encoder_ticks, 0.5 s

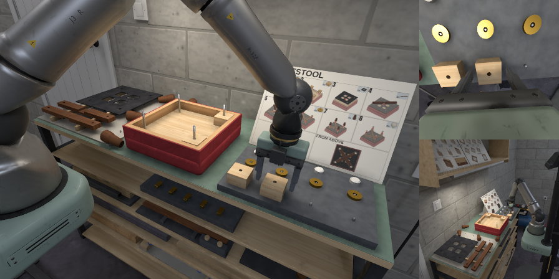R joints 37 45 -17 94 17 44 -63, 403 -425 63, -1 0 -100, 1 -100 0, 76. Torso joints 511. Base. Camera -94 -504 457, 76 41 -51, 49 -87 2
2472,2563,1853,3117,2245,2545,1330,76,511,0,0,2048

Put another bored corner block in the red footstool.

2473,2563,1853,3116,2245,2546,1330,45,511,0,0,2048
